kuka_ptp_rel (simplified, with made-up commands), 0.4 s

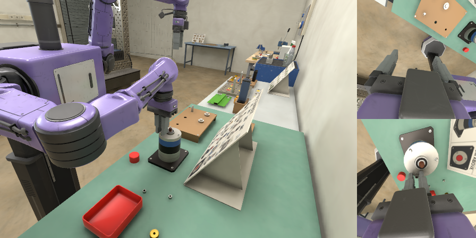R joints 89 21 97 103 50 119 152, 425 4 139, 0 0 -100, 94 -34 0, 15. L joints 170 -11 -44 94 48 -104 -11, 392 436 384, 0 0 -100, 0 -100 0, 94. Torso joints 743. Base. Camera 562 -557 488, -12 88 -46, 98 17 7

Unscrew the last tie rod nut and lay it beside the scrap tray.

R: PTP_REL {A1 -0.21, A2 0.02, A3 -0.17, A4 0.03, A5 -0.07, A6 -0.30, A7 0.46}
R: GRIP(0.0)
